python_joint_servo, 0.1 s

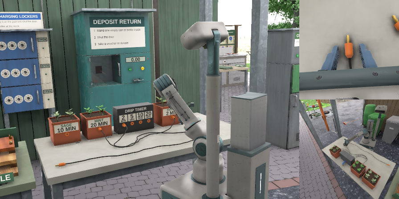R joints -8 42 -53 100 -4 51 93, 436 -353 17, -34 -46 -82, -80 60 0, 42. Torso joints 364. Base. Camera -768 1105 602, 73 -66 -20, -67 -74 -4
arm.servo_j([-0.137, 0.736, -0.919, 1.748, -0.066, 0.892, 1.619])
arm.gripper.move(0.042)
torso.move(0.364)
base.move(0.000, 0.000, 0.000)

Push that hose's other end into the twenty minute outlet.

arm.gripper.move(0.002)
